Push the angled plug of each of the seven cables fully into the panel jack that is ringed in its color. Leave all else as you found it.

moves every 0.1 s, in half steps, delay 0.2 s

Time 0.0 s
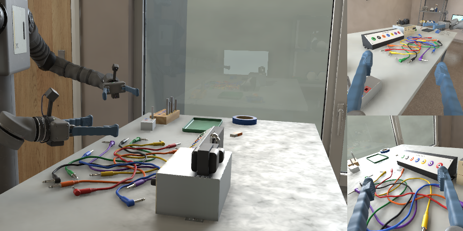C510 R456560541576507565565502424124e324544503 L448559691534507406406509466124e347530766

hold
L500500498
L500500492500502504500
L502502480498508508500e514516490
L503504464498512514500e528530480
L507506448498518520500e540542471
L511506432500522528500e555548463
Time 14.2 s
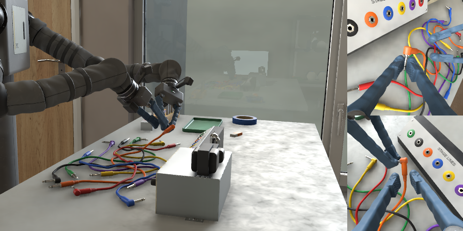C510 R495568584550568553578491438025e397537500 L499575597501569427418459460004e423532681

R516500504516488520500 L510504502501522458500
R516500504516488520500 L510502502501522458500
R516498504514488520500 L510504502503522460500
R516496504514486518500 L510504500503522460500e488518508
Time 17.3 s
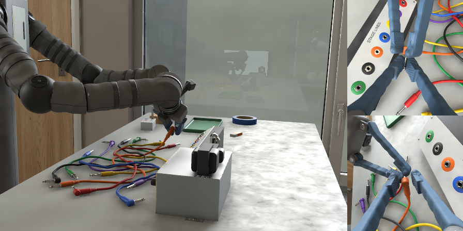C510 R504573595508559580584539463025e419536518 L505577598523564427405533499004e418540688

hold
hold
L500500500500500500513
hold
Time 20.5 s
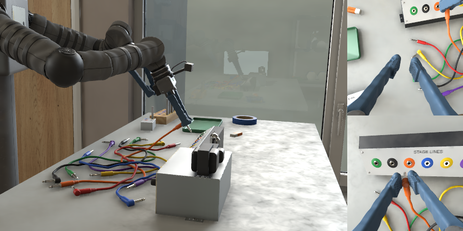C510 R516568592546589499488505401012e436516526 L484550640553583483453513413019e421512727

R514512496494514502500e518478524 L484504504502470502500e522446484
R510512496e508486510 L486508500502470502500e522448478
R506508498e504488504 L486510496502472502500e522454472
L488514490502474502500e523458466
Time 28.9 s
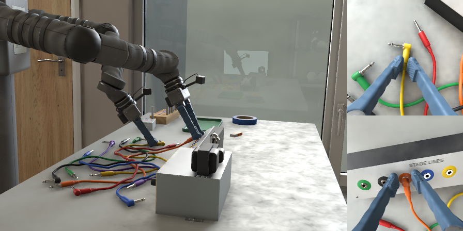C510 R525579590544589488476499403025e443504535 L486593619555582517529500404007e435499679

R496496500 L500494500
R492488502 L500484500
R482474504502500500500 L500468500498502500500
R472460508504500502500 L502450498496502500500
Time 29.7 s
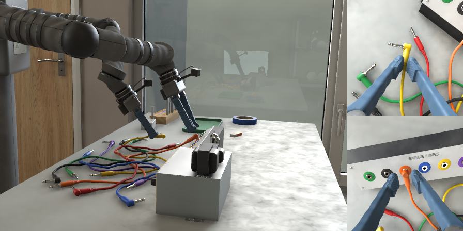C510 R519571591542590494477504403025e442500529 L487583618555583510525495403006e436493685

R478486500544496515500 L520474474462528505500
R480486498546496517500 L520478474460528505500
R480488500546494517500 L520478472460528505500
R480488500546494515500 L520480474460530505500
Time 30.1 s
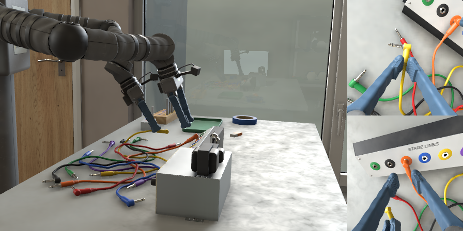C510 R514568591533593517478525406025e436503519 L490578613552584484510475404006e434496700

R480490498546494515500 L522480474460530505500
R480490496546496515500 L520482476460530505500
R480490498546496517500 L518484474460530505500
R480490498544496517500 L520484474460528505500
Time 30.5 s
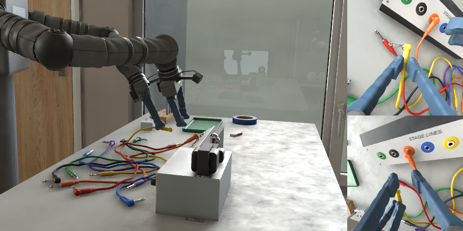C510 R511566591523587543477548415025e430508512 L494575609544578456495454411006e431503711

R480492500544496515500 L520484476462528505500
R482496502542496513500 L520486478464524505500
R486506512534496511500 L516488482470520503500
R494518524524496508500 L510492488478514502500
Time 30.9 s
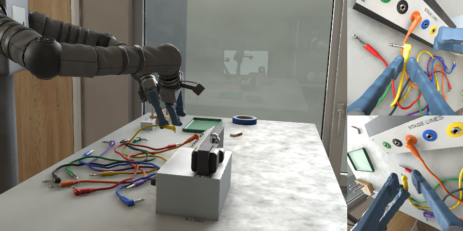C510 R507565591514575565473566430025e425514509 L497572605532567433482435426006e428510714

R499524530514498506500 L504494494488508500500
R500522526 L500498498494504500500
R502514514
hold
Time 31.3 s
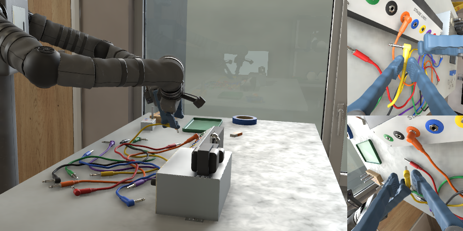C510 R507568595509568573471572437025e425519511 L498571603528560425478428434006e426516713

R500504502
hold
hold
hold
R500504500
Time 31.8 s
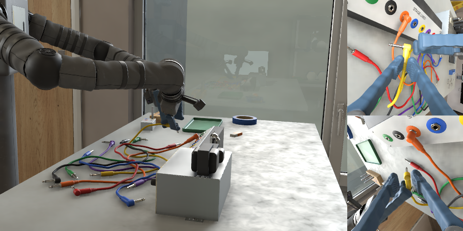C510 R507569596510568573471572437025e425519512 L498571603527560425478428434006e426516713

R500508502500502502500
R500514508500502504500
R500518512502502504500
R502520518
R502520520500502502500
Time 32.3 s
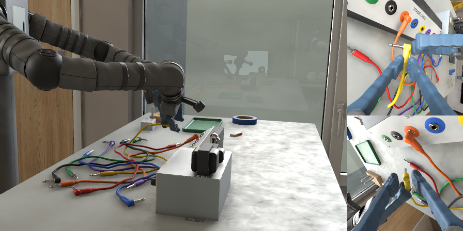C510 R507571597509568573469572438025e426520513 L498571603527560425478428434006e426516713

R502514518
hold
R502504502500500500500
hold
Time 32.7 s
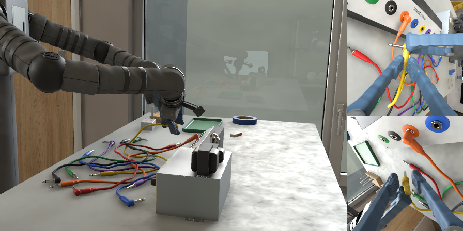C510 R507574600509568573468571438025e427522515 L498571603527560425478428434006e426516713

hold
R500500502500500500475
hold
hold
hold
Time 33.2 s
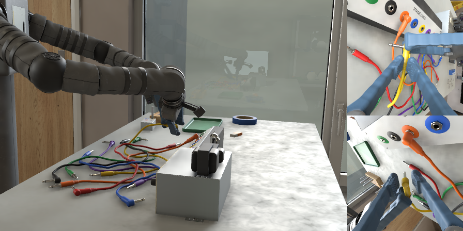C510 R507574600509567573468572438025e427522515 L498571603527560425478428434006e426516713

hold
hold
L500500500500500500513
hold
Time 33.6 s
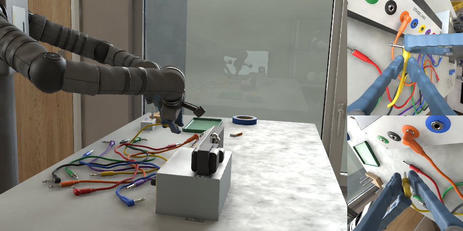C510 R507574600509568573468571438012e427522515 L498571603527560425478428434006e426516713

hold
hold
hold
hold
L500498500
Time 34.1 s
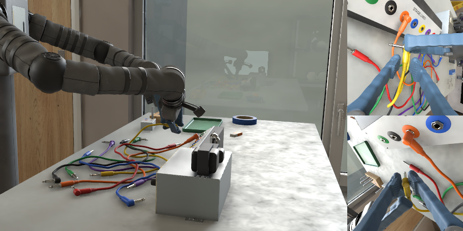C510 R507574600509567573468572438012e427522515 L498571603527560425478428434019e426516713

L498492508
L492484518
R500498498 L485476534502504498500e495476540
R500498494496500498500 L475470544502508494500
R502494486488502494500 L465476543506518488500
R504492474478506492500 L455488537508526482500
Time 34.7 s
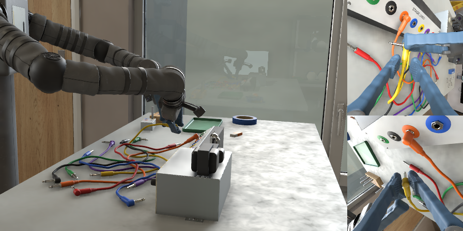C510 R507574600509568573468572438012e427521515 L497568607527560425477428434019e425513719

R505486462468508489500 L450498527510534478500
R505486454462508489500 L446502523512536476500
R507482452458510487500 L446504521512538476500
R507484450456510485500 L446506521512538476500
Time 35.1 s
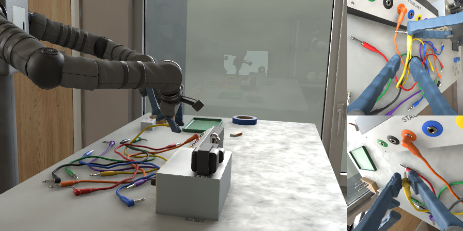C510 R508572595516576563470564430012e426516511 L489566613522561424459435436019e422511727

R507484448456510485500 L446506521512538476500
R505486448456510485500 L446508521512538474500
R507490446456510485500 L446510521512540474500
R507492448454512485500 L446512523512540474500
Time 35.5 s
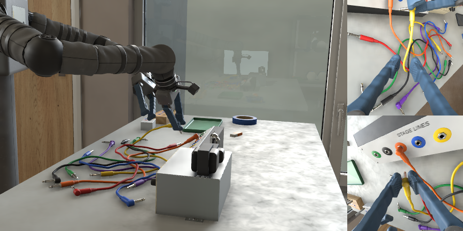C510 R509569586527588540470547417012e427508508 L479567616515564425436448443019e419510732

R507494448454512485500 L446514523512538474500
R507494450456510487500 L446516523512538474500
R509498452460510487500 L446520521512538476500
R511502458464508489500 L446522521512538476500
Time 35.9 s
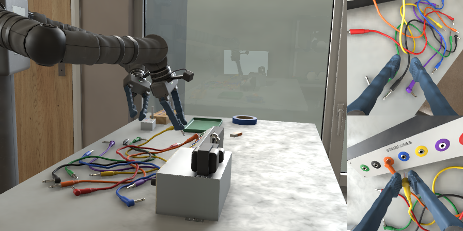C510 R510568577538592513468526409012e429502508 L470569620508568427417464457019e417509736

R511510468474506492500 L446524523512538474500
R512514480484504496500 L446524523512538474500
R510512490492502498500 L446524523514538474500
R506508496 L448522521514538476500
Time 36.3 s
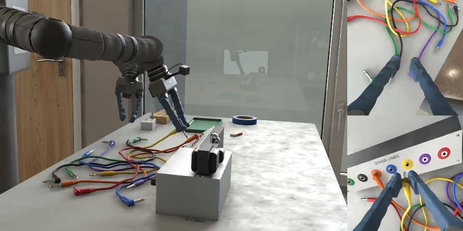C510 R512569570544590494465510407012e431500511 L460573624503572431405481476019e415507739

L456520519512534480500
L464516515508526484500
L478510510504516490500
L488504504502508494500
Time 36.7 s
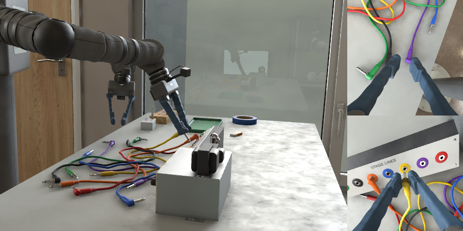C510 R513570569544589491465508407012e431501511 L452577627499577436400497497019e414505741

hold
hold
hold
hold
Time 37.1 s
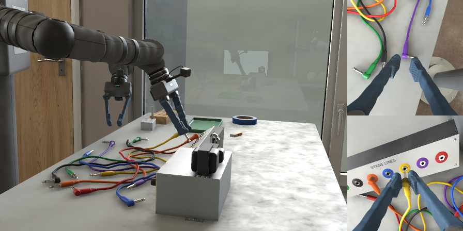C510 R513570569544589491465509407012e431501511 L449578628499578437400500502019e414505742

hold
hold
hold
hold
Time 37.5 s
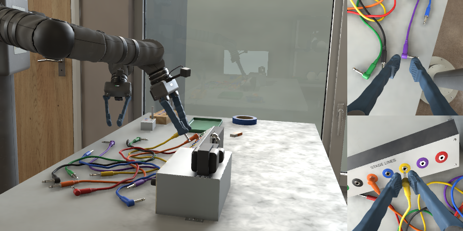C510 R513570569544589491465509407012e431501511 L449578628499578437400500502019e414505741

R504504500
R508510498
R512516496
R516520496
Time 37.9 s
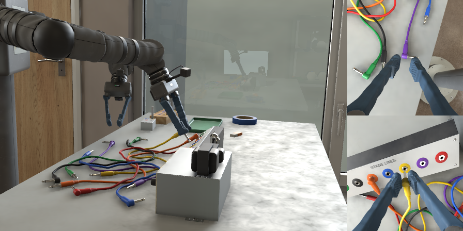C510 R514571569544589491465509407012e432501512 L449578628499578437400500502019e414505741

R516522496
R514522498
R510516498
R506508498
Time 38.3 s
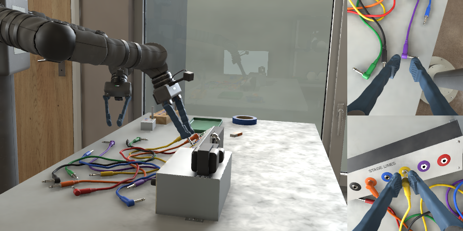C510 R516574569544589491465508407012e432503513 L449578628499578437400500502019e414505741

hold
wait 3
R504504500
hold
hold
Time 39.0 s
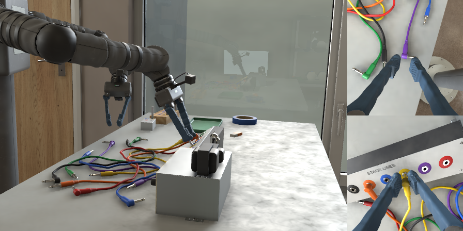C510 R517575568544589491465508407012e432503514 L449578628499578437400500502019e414505741

R502502500500500498500
hold
R502502500
R506508498
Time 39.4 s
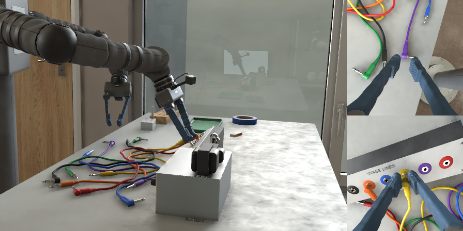C510 R517576568544589491464508407012e432504514 L449578628499578437400500502019e414505741

R510514498
R516522496
R520528496
R520528496
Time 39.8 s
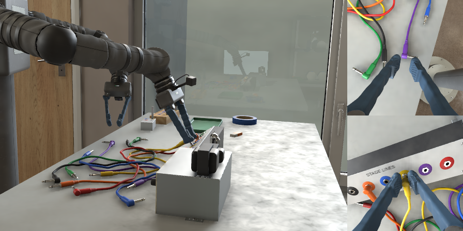C510 R518577568544589491464509407012e433504514 L449578628499578437400500502019e414505741

R516524496
R508512498
R506508498
R502504498
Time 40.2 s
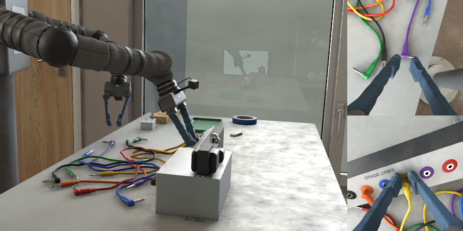C510 R519579568544589491464508407012e433506515 L449578628499578437400500502019e414505741

R500500500
R500498500
hold
hold
hold
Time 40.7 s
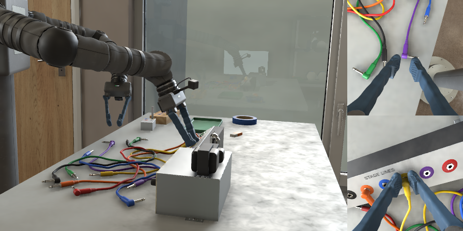C510 R519579568544589491464509407012e433505515 L449578628499578437400500502019e414505741

hold
hold
R500496500
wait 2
R500496500500500500513 L500506488
L498512474
L497526448
L497536430
L497542422
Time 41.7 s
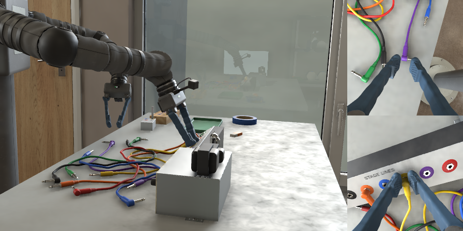C510 R520579568544589491464509407016e433505515 L449580624499578437400500502019e416507738

L497542426500500500500e531524433
R498502500 L497538442e523522446
L499536458500500500500
L497534470
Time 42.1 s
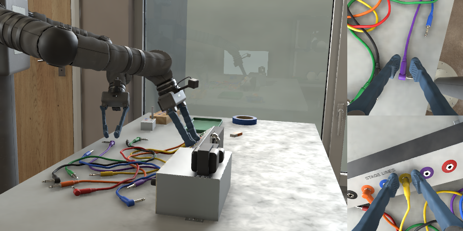C510 R519578568544589491464509407025e433505515 L449587611498578437400500502019e422511727

L500528478
L500520486
L500510494
hold
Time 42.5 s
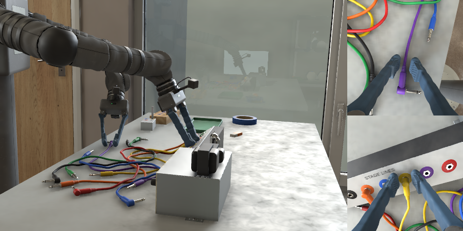C510 R519578568544589491464509407025e433505515 L449592607498578437400500503019e423515722

hold
hold
L500502498500500500490
L500502498500500500490
L500502498500500500490
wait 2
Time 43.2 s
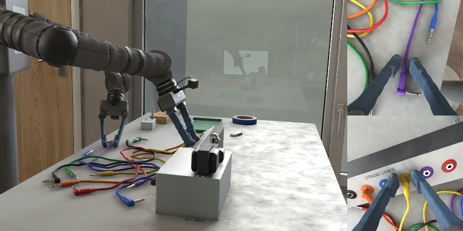C510 R519578568544589491464509407025e433505515 L449592607498578437400500502019e423515722

L500502500500500500492
hold
hold
hold
hold
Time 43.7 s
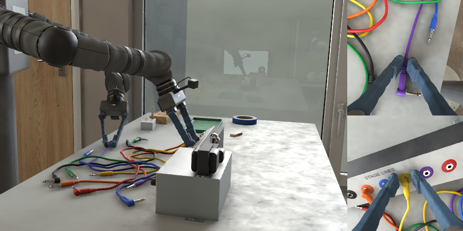C510 R519578568544589491464509407025e433505515 L449592607498578437400500502008e423515722

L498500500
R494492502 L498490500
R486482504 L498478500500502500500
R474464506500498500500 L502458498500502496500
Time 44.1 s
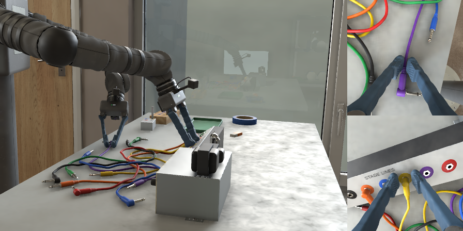C510 R519578568544589491464509407025e433505515 L449593607498578437400500502006e423515722

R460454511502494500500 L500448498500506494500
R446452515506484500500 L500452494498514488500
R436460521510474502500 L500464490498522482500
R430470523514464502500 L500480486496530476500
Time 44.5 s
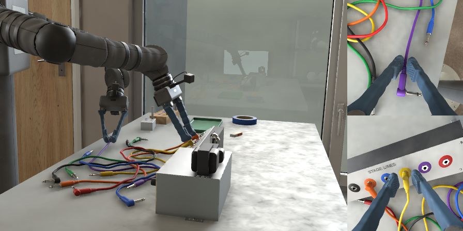C510 R514572569545589493467509406025e430502510 L449586606499578437400502505008e424510723

R428476525516458502500 L502490484495532470500
R426476525518456502500 L500494484495534468500
R424478527520456502500 L500494484495534468500
R424482527520456502500 L500494484495536468500
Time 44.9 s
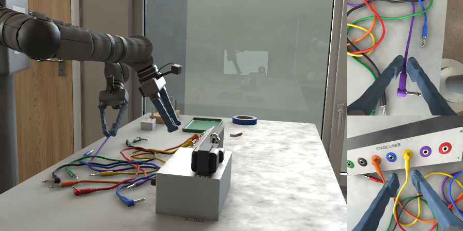C510 R502566573544589509487517402025e421500500 L449582604500577436404518521006e425509722

R422484527520454502500e445488455 L500494484495536468500
R422488527518454502500 L500496484495536468500
R422490527518454502500 L500496484495534468500
R422496527520456504500 L500496484495534470500
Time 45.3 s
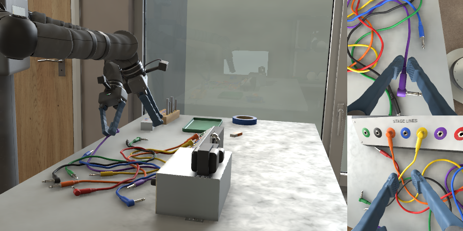C510 R488563578538587530513527405025e411499491 L449581601501575434416536541006e426508721

R424498525520456504500 L500496484495534470500
R422500525520454502500 L500496484495536468500
R424500525518454502500 L500498484495536468500
R426500523518458502500 L500498484495534468500
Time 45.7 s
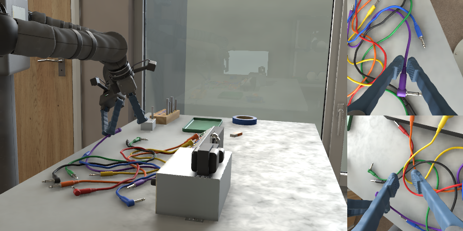C510 R475562582526584548537537415025e404498486 L449580598500573432435552556006e427507719

R436500521516462502500 L500498484495534468500
R452500515512472502500 L500498484495534468500
R470500511508482500500 L498500484495536468500
L498500484495536468500
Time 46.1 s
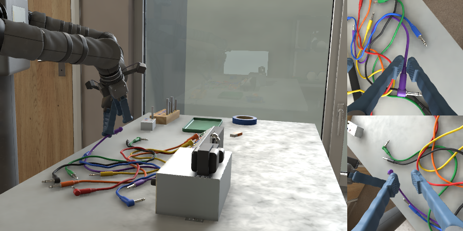C510 R462562586512578561556545431025e399498484 L449580596500572430460564566006e428507717

R494500502 L498500484495536468500
L500500486495534470500
R500502500 L500500486495534470500
R500508506 L500500486495534470500
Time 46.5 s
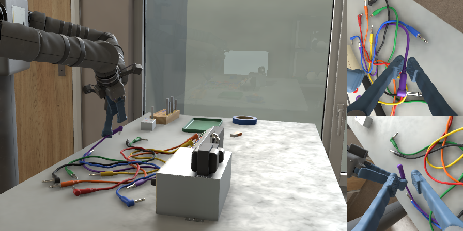C510 R460562587509577564560547435025e399499484 L449580593499570429488571570006e428507715

R502518514 L500500486496532472500
R502526522 L500500488496524478500
R504530526 L500498492498516486500
R502524520
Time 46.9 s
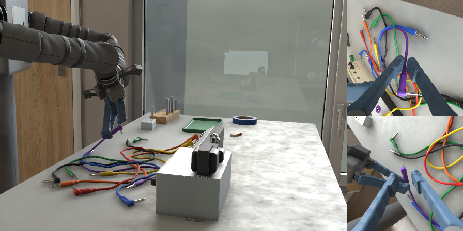C510 R460564588509577564560547435025e401500485 L449580590496569428515572568006e428509713

R502514512 L500500498500502496500
R500506504 L500500500
hold
hold
